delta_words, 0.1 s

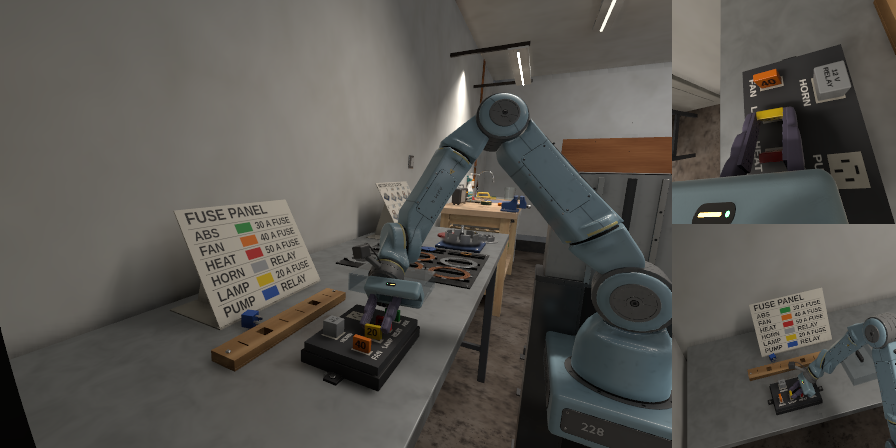R 64 264 551, -39 59 -71, -85 6 52, 27. Base. Camera 323, 0 16 99, 100 -2 0

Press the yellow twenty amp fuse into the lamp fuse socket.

R down 6 near 4 tipaway 5 tipleft 1 close 27 B500500500
